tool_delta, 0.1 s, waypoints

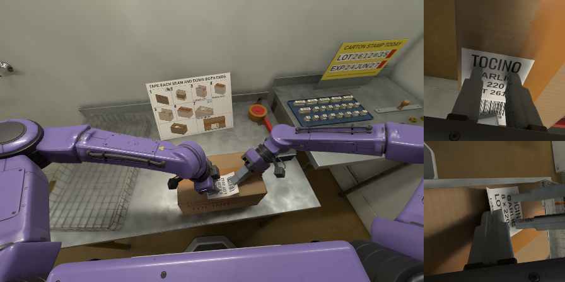R 83 537 219, -69 58 -44, -61 -79 -8, 0. L 8 544 204, 34 94 4, -13 0 99, 29. Base. Head -4 54. Camera 728, 0 81 59, 100 0 0

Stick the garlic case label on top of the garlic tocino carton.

R501498499500500500514 L501500508500500500500 B499500499 E502499
